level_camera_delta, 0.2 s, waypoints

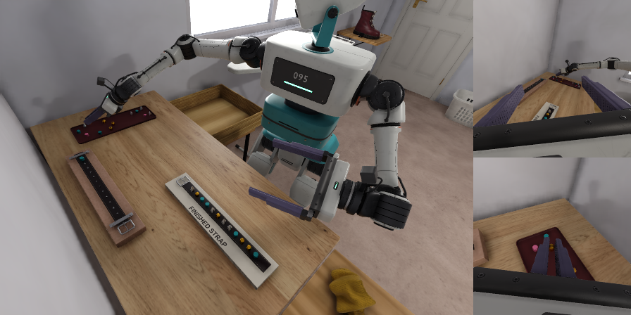R -584 633 859, -79 61 -10, -13 0 99, 13. L 101 389 391, -88 7 46, 42 -33 85, 128. Base. Camera 692, 5 68 73, 100 -8 0

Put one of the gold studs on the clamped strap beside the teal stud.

R528459417500485500487 L501500500 B500500500
